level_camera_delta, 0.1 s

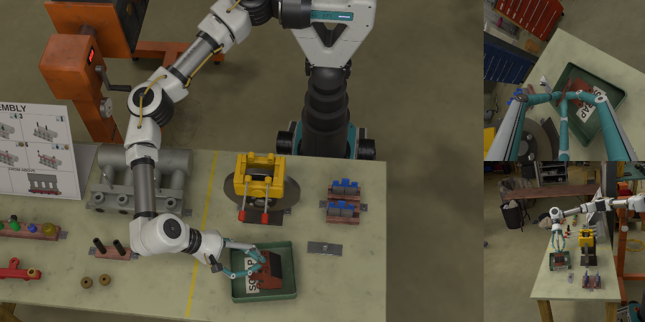R -73 1447 584, 71 71 3, -71 71 -3, 1, tips 0 -10 198, 5 2 198, -5 2 198. Camera 2319, -7 85 52, 100 8 0

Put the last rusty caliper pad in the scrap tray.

R519524501500500500502t500516494i494489496m505490497
